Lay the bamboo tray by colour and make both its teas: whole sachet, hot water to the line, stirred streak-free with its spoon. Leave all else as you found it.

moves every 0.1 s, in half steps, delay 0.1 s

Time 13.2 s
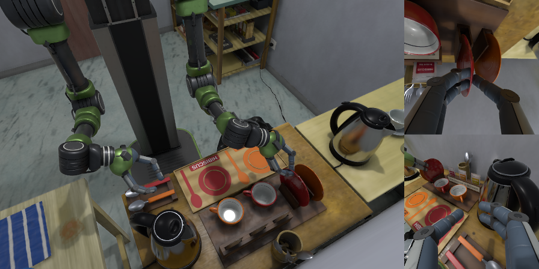C553 R464667334579548463457500410026t500478646i512521646m488521646e387667417 L571679351559567456573477564000t500507644i512493646m488493646e495666443

L463430571497500501500
L445450605
L429480609485502505500
L413514588463506515500
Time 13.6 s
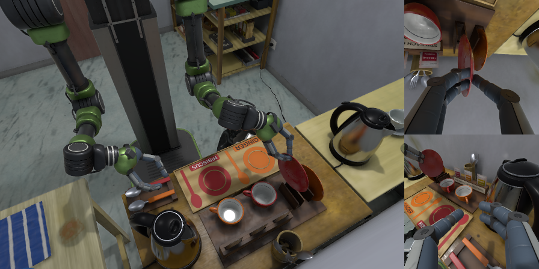C553 R466668336581547465461500408026t500478646i512521646m488521646e387667417 L566667360559567455573478564000t500507644i512493646m488493646e493666449

L402544556444506528500
L398560531434504538500
L399566517432500546500
L400568513433496551500
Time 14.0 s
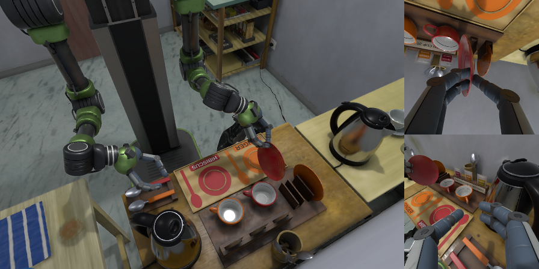C553 R466667336581547465461500408026t500478646i512521646m488521646e387667417 L550672371550560437576504564000t500507644i512493646m488493646e485665473

L401568511436492558500
R499498502 L403566511441488561500
L404564509445484565500
L407564508451480568500
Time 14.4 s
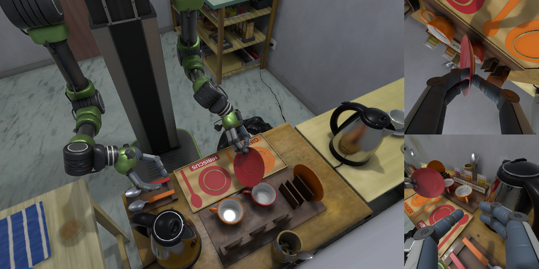C553 R466668336581547465460500408026t500478646i512521646m488521646e387667417 L534683372536546419566549557000t500507643i512493646m488493646e482660491

L407564508456478571500t500473483m500527484
L407562508460476572500
L413558507466476570500
L420552506473476565500
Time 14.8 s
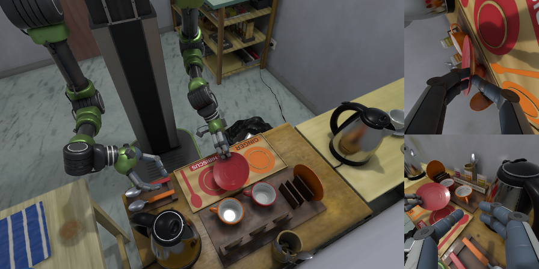C553 R466667336581547465460500408026t500478646i512521646m488521646e387667417 L518693373531536412532583545000t500507643i512493646m488493647e485656500

L432544504480480558500
L447534504485484545500
L466522503490490529500
hold
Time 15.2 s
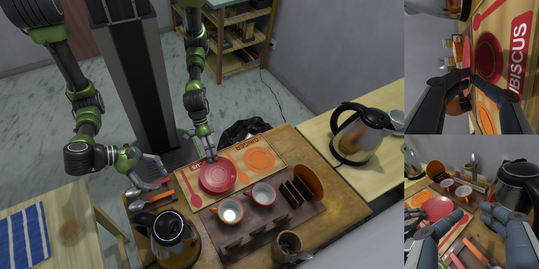C553 R466667336581547465460500408026t500478646i512521646m488521646e387667417 L506701374530534411496594535000t500507643i512493646m488493647e490655503

L493502500499498506500
hold
hold
hold
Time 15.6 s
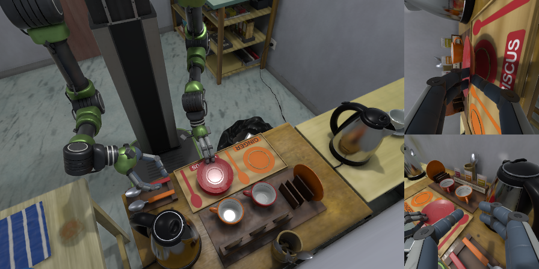C553 R466667336581547465460500408026t500478646i512521646m488521646e387667417 L504703374530535411489594533000t500507643i512493646m488493647e491655503

hold
hold
L500508500506500501500t500477487i500524487m500525486
L499516497514500504500t500479488i500522488m500523487
L500522496521500508500t500481490i500521489m500522488
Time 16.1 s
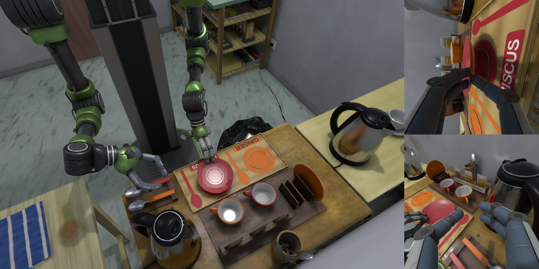C553 R466667336581547465460500408026t500478646i512521646m488521646e387667417 L504703374530536412488593534000t500507644i512493646m488493647e491655503

L500522496527502509500t500482491i500520490m500521489
L499518497531502511500i500519490m500520489
L499514497533500510500t500483491i500518491m500519490
L498512499532500512500
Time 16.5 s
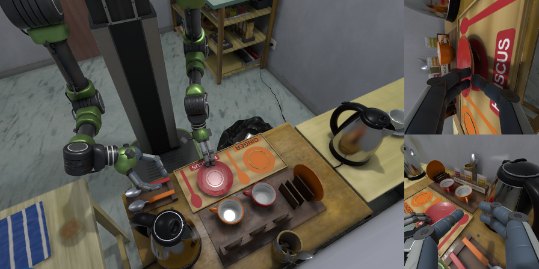C553 R466667336581547465460500408026t500478646i512521646m488521646e387667417 L504707373527551418484586548000t500508644i512493646m488493646e489658497

L501512498532500512500i500517491
L500514500529500510500t500482491i500516492m500517491
L501512498525500508500t500482491
L500508500518500506500
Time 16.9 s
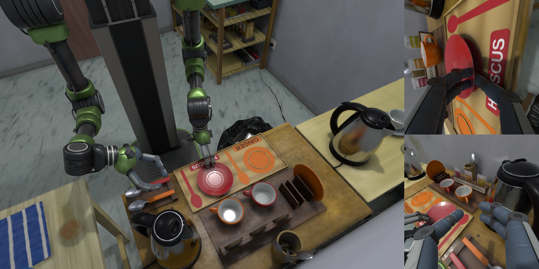C553 R466667336581547465460500408026t500478646i512521646m488521646e387667417 L504710373524566429479575563000t500509645i512494646m488494646e488661489

Li500515493m500516492
hold
hold
hold
L500500500t500490496i500508497m500508497
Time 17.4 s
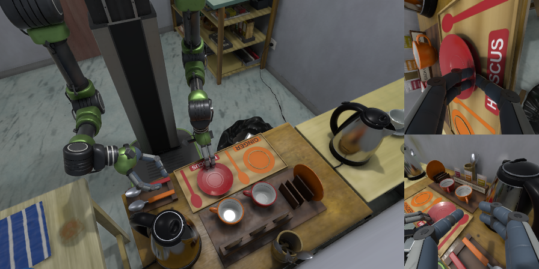C553 R466667336581547465460500408026t500478646i512521646m488521646e387667417 L504710373522571433477571567000t500510645i512494646m488494646e487663484

L500498500t500501500i500501500m500501500
L499494506t500501500i500498500m500499500
L495488516t500502500i500497500m500497500
L491478527t500503500i500496500m500496500
L491462534499500497500t500508499i500491500m500491500
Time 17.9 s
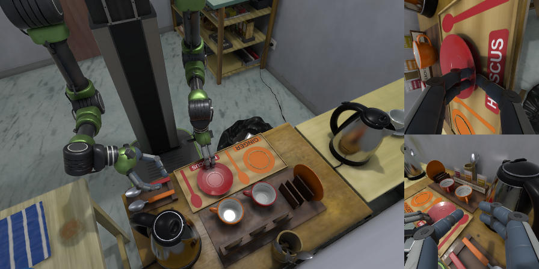C553 R466668336581547465460500408026t500478646i512521646m488521646e387667417 L504710374522571433477571567003t500512646i512492646m488492646e487663485

L509444533499504490500t500512499i500488500m500488500
L536428521497512477500
L577430503498522460500t500504500
L613438485498530443500m500497501
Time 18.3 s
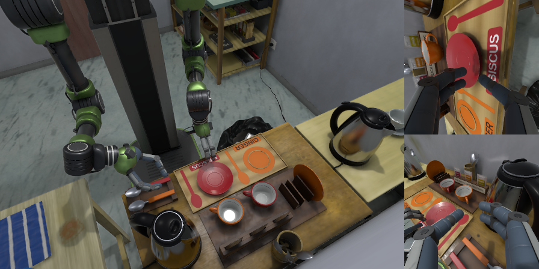C553 R466667336581547465460500408026t500478646i512521646m488521646e387667417 L505702379524569432482572567024t500523645i512482646m488482646e487661490

L637448476505536431500t500498501
L646452472513536426500
L644454471525536426500t500499500
L642454472531534428500
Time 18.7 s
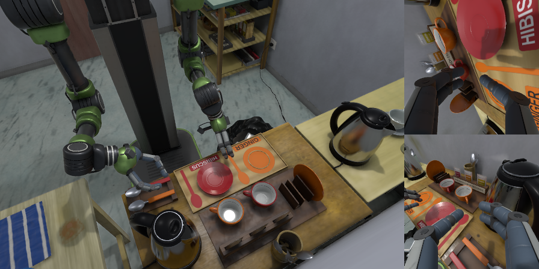C553 R466667336581547465460500408026t500478646i512521646m488521646e387667417 L525692375533561428520570568026t500522646i512479646m488479647e483662486

L637454472541532429500
L635456472547530432500
L630456472554528436500
L626458472558526441500
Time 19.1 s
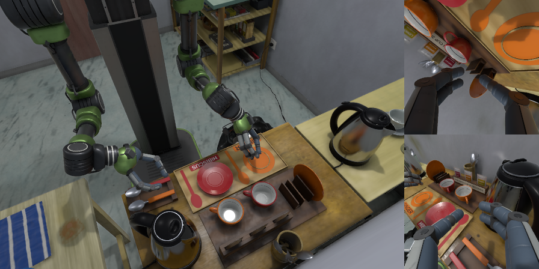C553 R466667336581547465460500408026t500478646i512521646m488521646e387667417 L549684370543560433557540572026t500522645i512479646m488479647e484665473

L615460474560520449500
L599466477556516456500
L577472483545510466500
L554480487533508475500
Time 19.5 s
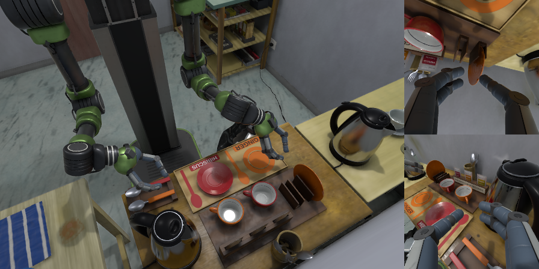C553 R466667336581547465460500408026t500478646i512521646m488521646e387667417 L569678366554566447572496569026t500522645i512479646m488479647e490667458

L532488493521504484500
hold
L504496500
hold
